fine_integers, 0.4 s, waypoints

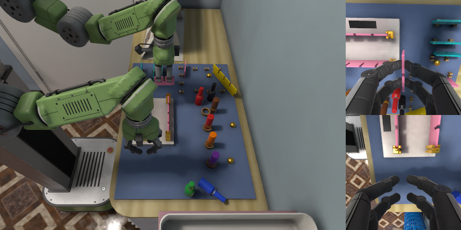R 463 -190 999, 0 0 -100, 100 1 0, 11, tips 18 -14 147, 18 13 146, -18 14 146, -18 -14 146. L 518 76 1014, 1 0 -100, 1 100 0, 0, tips 18 6 146, 18 -7 146, -18 -6 146, -18 7 145. Base. Camera 531 -461 1570, 2 55 -83, 100 -1 2
46289,-18989,99875,-22137,-22268,38,1106,1842,-1362,14652,1842,1344,14607,-1842,1355,14622,-1842,-1362,14624,51799,7590,101417,148,31364,42,0,1848,596,14593,1842,-741,14630,-1842,-630,14554,-1842,717,14533,0,0,0

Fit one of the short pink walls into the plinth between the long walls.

46317,-19017,99858,-22138,-22268,38,1130,1842,-1383,14658,1842,1269,14597,-1842,1367,14618,-1842,-1374,14620,49285,4269,100621,-71,31485,-36,0,1843,-2302,12715,1842,3402,11559,-1842,3271,11655,-1842,-3131,11692,7,-7,0
